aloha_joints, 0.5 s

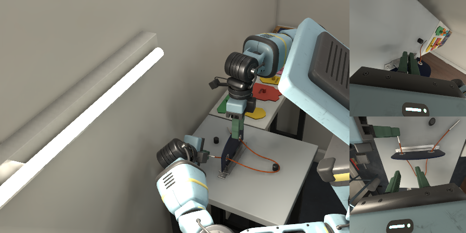R joints 147 11 -89 85 -65 90 -112, 488 26 153, -1 12 -99, 13 -98 -12, 40. L joints 120 38 -83 86 -55 62 -137, 580 71 51, -5 -76 -65, 9 -65 75, 5. Torso joints 295. Base. Camera 123 891 969, 44 -65 -63, -86 -50 -9
[2.097, 0.664, -1.442, 1.497, -0.961, 1.086, -2.390, 0.04, 2.572, 0.193, -1.558, 1.481, -1.137, 1.574, -1.959, 0.36, 0.295, 0.000, 0.000, 0.000]

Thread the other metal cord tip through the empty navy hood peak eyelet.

[2.398, 0.416, -1.746, 1.321, -1.226, 1.374, -1.921, 0.00, 2.500, 0.178, -1.597, 1.141, -1.252, 1.704, -2.489, 0.36, 0.295, 0.000, 0.000, 0.000]
